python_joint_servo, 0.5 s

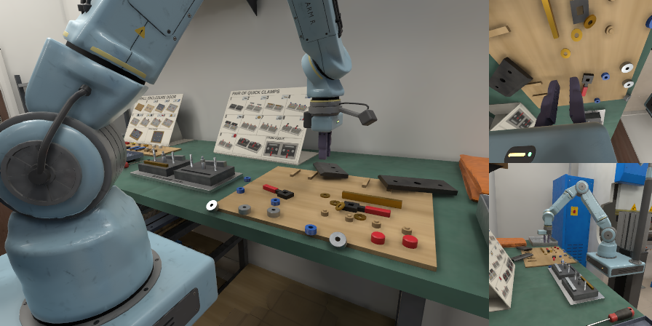R joints 41 32 27 110 -34 49 -106, 502 -168 118, 1 0 -100, -100 -1 -1, 17. Torso joints 538. Base. Camera -61 -343 267, 79 55 -28, 56 -83 -6
arm.servo_j([0.717, 0.560, 0.474, 1.924, -0.585, 0.858, -1.846])
arm.gripper.move(0.017)
torso.move(0.538)
base.move(0.000, 0.000, 0.000)

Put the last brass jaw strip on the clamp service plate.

arm.servo_j([0.835, 0.706, 0.432, 1.734, -0.629, 0.911, -2.041])
